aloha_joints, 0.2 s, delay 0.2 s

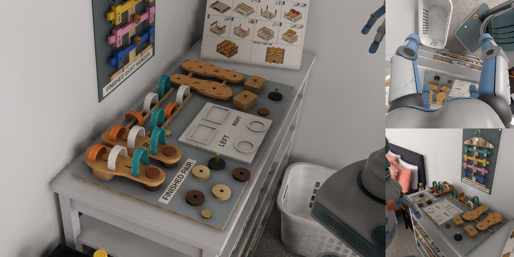R joints 76 -54 -19 94 0 105 -112, 301 -243 321, 0 0 -100, 0 100 0, 160, tips 0 -93 158, 93 0 158, 0 93 158, -93 0 158. Torso joints 502. Base. Camera -321 1015 876, 62 -52 -59, -60 -80 6
[1.334, -0.950, -0.325, 1.635, 0.003, 1.832, -1.957, 1.00, 0.000, -0.093, 0.158, 0.093, 0.000, 0.158, 0.000, 0.093, 0.158, -0.093, 0.000, 0.158, 0.502, 0.000, 0.000, 0.000]

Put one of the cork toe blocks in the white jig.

[1.332, -0.950, -0.326, 1.635, -0.001, 1.833, -1.951, 1.00, 0.000, -0.093, 0.158, 0.093, 0.000, 0.158, 0.000, 0.093, 0.158, -0.093, 0.000, 0.158, 0.502, 0.054, 0.006, 0.228]
